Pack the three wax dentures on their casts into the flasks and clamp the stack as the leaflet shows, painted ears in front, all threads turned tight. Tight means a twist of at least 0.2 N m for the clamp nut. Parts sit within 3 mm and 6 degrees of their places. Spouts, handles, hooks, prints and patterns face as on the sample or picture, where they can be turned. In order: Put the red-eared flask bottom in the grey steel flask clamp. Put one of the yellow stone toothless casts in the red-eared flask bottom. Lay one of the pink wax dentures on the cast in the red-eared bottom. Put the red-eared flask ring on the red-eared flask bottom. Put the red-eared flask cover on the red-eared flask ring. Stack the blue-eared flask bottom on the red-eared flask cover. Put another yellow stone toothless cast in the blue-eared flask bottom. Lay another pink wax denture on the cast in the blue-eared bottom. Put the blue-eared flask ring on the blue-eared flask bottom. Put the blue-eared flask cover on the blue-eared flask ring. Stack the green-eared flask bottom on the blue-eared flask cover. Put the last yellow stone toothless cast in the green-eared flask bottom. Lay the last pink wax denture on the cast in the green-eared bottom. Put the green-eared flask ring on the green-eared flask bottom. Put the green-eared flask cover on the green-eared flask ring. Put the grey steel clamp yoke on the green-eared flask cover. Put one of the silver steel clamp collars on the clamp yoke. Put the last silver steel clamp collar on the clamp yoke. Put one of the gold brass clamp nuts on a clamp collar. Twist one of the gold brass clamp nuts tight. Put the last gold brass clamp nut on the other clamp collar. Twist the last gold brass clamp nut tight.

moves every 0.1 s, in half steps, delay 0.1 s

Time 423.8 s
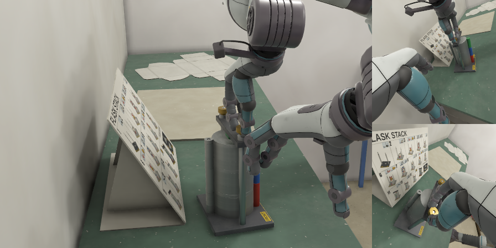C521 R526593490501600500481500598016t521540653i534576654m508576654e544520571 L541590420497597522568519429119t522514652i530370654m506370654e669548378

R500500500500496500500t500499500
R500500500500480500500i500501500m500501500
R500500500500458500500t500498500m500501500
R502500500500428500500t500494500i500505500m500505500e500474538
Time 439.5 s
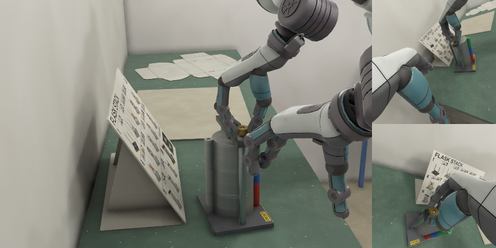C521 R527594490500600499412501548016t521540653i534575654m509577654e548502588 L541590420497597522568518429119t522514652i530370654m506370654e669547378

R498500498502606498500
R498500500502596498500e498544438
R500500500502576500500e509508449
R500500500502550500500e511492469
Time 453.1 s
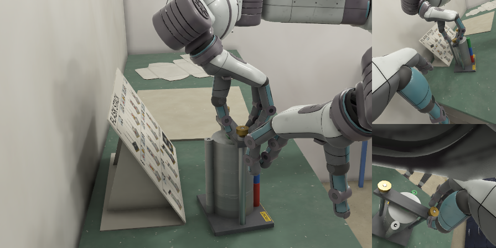C521 R526594491500600499599500517023t521536653i533580655m509579655e536546585 L541590420497597523568519429119t522514652i530370654m506370654e669547378

Rt500503500i500501500m500501500
Rt500503501
Rt500501500i500498500m500499500
R500500500500504500500t500504499i500494499m500496499
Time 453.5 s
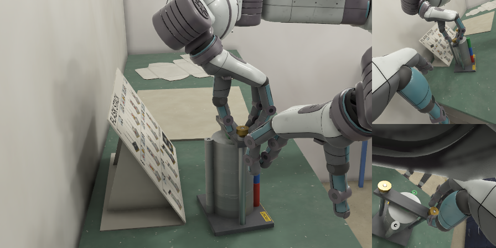C521 R525594491500600499599500517021t522539654i534580655m509580655e536546585 L541590420497597523568519429119t522514652i530370654m506370654e669547378

R500500500500520500500t500505498i499493499
R500500500500542500500t501507497i499494498m500495498e496498543
R500500502500572500500t501509497
R500500504498596500500t501511497i499494498m500495498e494490607
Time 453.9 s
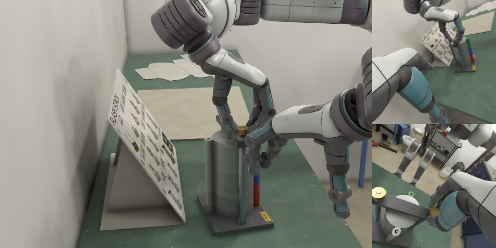C521 R526594491499600500600501495018t522540652i534577655m509578654e535546589 L541590420497597523568519429119t522514652i530370654m506370654e669547378

R500500504498606500500t501512497i499493498
R500498504498606500500t501514496i499492498m500494498e508474622
R500498504496604500500
R502498502496600500500t502514496e519444597
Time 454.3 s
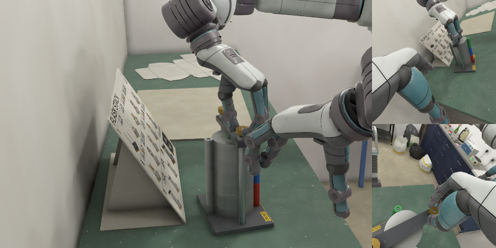C521 R526594491499600501569502428016t521541652i534577654m509578654e535543610 L541590420497597523568519429119t522514652i530370654m506370654e669547378

R502498502496590500500m499493497e526422576
R502498502496580500500
R502498502496574500500e535396529
R502498502496568500500
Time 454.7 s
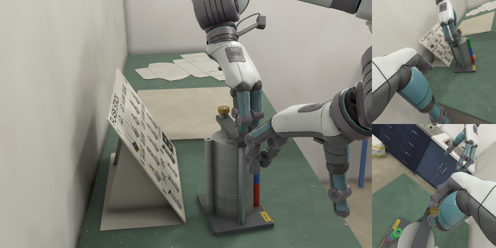C521 R526594491499600501513501401016t522541652i534577655m508577654e540528625 L541590420497597523568519429119t522514652i530370654m506370654e669547378

R502498500498562502500
R502498500500558502500
R502498500500556502500e554382455
R502498500500556502500e548404453
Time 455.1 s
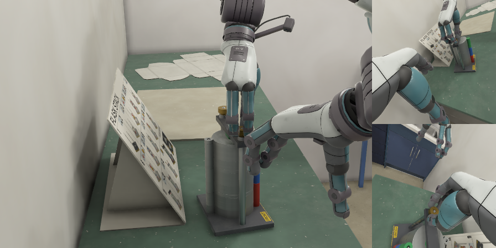C521 R526594491499600500468500405016t522541652i534577655m508577654e548505624 L541590420497597523568519429119t522514652i530370654m506370654e669547378

R502498500500556502500e523454468
R500498500500556502500e498498484
R500498500500562500500e479532486
R502498498500578500500e471542471
